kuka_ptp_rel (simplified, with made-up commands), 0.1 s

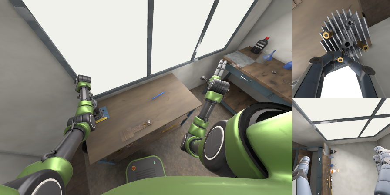R joints 41 10 121 1 -81 0, 548 -613 536, 77 -64 0, 0 0 100, 126, tips 0 -87 139, 12 86 140, -12 85 140. L joints 7 42 51 -36 -76 -111, 724 366 273, 1 -1 -100, 30 95 -1, 0, tips 0 11 146, 12 -7 146, -12 -5 146. Torso joints 834. Base. Camera 108 -14 1028, 56 -12 -82, -22 -98 0

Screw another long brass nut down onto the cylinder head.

R: GRIP(125.6)
L: PTP_REL {A1 1.36, A2 -1.02, A3 2.04, A4 8.09, A5 3.45, A6 -13.91}
